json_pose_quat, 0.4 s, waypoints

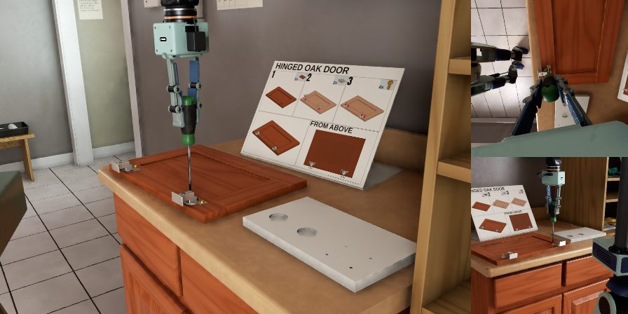R 412 238 200, 0 -2 -100, 80 59 -1, 31. Base. Camera 319 -657 378, 20 93 -29, 98 -22 -3
{"arm": {"position": [0.412, 0.238, 0.200], "rotation": [0.002, 0.450, 0.893, -0.009], "gripper": 0.031}, "base": [0.000, 0.000, 0.000]}

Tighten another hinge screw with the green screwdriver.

{"arm": {"position": [0.411, 0.237, 0.201], "rotation": [-0.005, 0.007, 1.000, -0.008], "gripper": 0.022}}
